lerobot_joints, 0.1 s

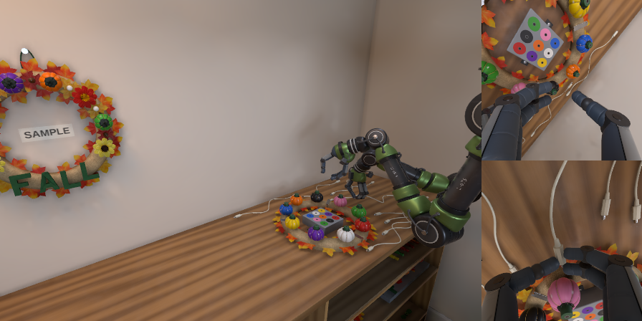R joints -30 19 93 -20 -84 -138, 558 29 57, -9 10 -99, -97 23 11, 4, tips 0 -12 127, 12 11 130, -12 8 129. L joints -11 7 131 -37 -80 -146, 569 226 230, 45 13 -88, 72 53 44, 30, tips 0 24 145, 12 -23 147, -12 -23 147. Torso joints 612. Base. Camera -94 1071 630, 81 -49 -31, -53 -85 -3
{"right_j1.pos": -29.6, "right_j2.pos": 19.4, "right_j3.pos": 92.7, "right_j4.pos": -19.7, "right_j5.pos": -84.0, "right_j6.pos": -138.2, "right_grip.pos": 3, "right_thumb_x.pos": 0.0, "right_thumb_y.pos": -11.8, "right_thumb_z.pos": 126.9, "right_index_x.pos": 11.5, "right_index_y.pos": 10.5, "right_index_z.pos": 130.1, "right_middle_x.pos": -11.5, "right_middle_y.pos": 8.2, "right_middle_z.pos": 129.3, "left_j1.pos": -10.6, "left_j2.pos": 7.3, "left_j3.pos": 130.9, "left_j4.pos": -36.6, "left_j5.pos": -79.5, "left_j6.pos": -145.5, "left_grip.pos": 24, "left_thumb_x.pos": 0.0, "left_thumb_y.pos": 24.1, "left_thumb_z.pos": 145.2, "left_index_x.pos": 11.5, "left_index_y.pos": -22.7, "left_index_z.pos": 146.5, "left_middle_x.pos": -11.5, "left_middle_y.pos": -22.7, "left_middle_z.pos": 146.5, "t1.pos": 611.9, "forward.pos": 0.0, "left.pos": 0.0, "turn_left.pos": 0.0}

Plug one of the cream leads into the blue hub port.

{"right_j1.pos": -25.4, "right_j2.pos": 26.2, "right_j3.pos": 87.2, "right_j4.pos": -14.7, "right_j5.pos": -91.5, "right_j6.pos": -133.2, "right_grip.pos": 0, "right_thumb_x.pos": 0.0, "right_thumb_y.pos": -4.4, "right_thumb_z.pos": 122.7, "right_index_x.pos": 11.5, "right_index_y.pos": 3.0, "right_index_z.pos": 126.1, "right_middle_x.pos": -11.5, "right_middle_y.pos": 2.3, "right_middle_z.pos": 126.1, "left_j1.pos": -18.0, "left_j2.pos": 3.3, "left_j3.pos": 129.3, "left_j4.pos": -46.0, "left_j5.pos": -69.8, "left_j6.pos": -143.6, "left_grip.pos": 24, "left_thumb_x.pos": 0.0, "left_thumb_y.pos": 24.3, "left_thumb_z.pos": 145.2, "left_index_x.pos": 11.5, "left_index_y.pos": -23.1, "left_index_z.pos": 146.6, "left_middle_x.pos": -11.5, "left_middle_y.pos": -23.1, "left_middle_z.pos": 146.6, "t1.pos": 611.9, "forward.pos": 0.1, "left.pos": -0.1, "turn_left.pos": 0.0}
